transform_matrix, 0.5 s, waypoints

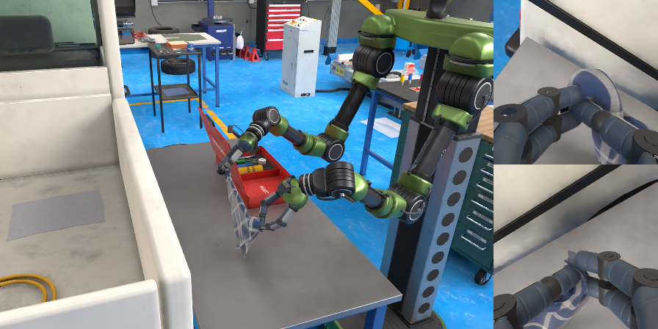R 731 -95 1066, 70 -1 -72, -31 -91 -29, 0, tips 0 -5 141, 12 7 145, -12 7 144. L 735 265 1067, 70 -1 -71, 29 -91 30, 0, tips 0 7 144, 12 -4 146, -12 -1 146. Base. Camera 1128 1123 1703, -33 -84 -44, -93 36 2
right matrix: 0.647 -0.309 0.697 0.731 -0.425 -0.905 -0.007 -0.095 0.633 -0.292 -0.717 1.066; gripper: 0.000; thumb: 0.000 -0.005 0.141; index: 0.012 0.007 0.145; middle: -0.012 0.007 0.144
left matrix: 0.652 0.289 0.700 0.735 0.413 -0.911 -0.009 0.265 0.635 0.295 -0.714 1.067; gripper: 0.000; thumb: 0.000 0.007 0.144; index: 0.012 -0.004 0.146; middle: -0.012 -0.001 0.146
base: 0.000 0.000 0.000

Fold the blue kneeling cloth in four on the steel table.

right matrix: 0.728 -0.346 0.591 0.610 -0.418 -0.908 -0.017 -0.100 0.543 -0.235 -0.806 0.997; thumb: 0.000 0.011 0.133; index: 0.012 -0.008 0.137; middle: -0.012 -0.009 0.136
left matrix: 0.720 0.311 0.620 0.615 0.410 -0.912 -0.019 0.272 0.560 0.268 -0.784 1.000; gripper: 0.001; thumb: 0.000 -0.018 0.129; index: 0.012 0.017 0.134; middle: -0.012 0.020 0.134
